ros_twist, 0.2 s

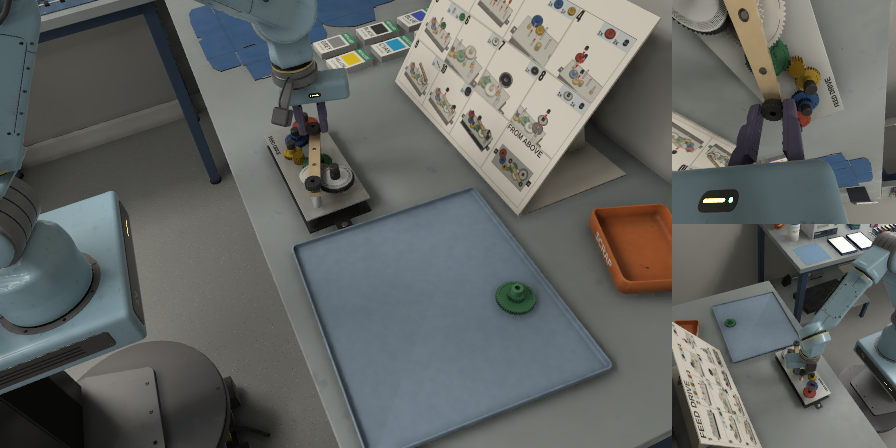R 543 11 85, 0 0 -100, -95 32 0, 23. Base. Camera 396 -674 589, 16 67 -73, 92 -36 -12

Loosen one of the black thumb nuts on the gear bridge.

twist: {linear: {x: -0.001, y: -0.021, z: 0.000}, angular: {x: -0.02, y: -0.01, z: 2.04}}
gripper: {position: 0.014}
cmd_vel: {linear: {x: 0.000, y: 0.000}, angular: {z: 0.00}}
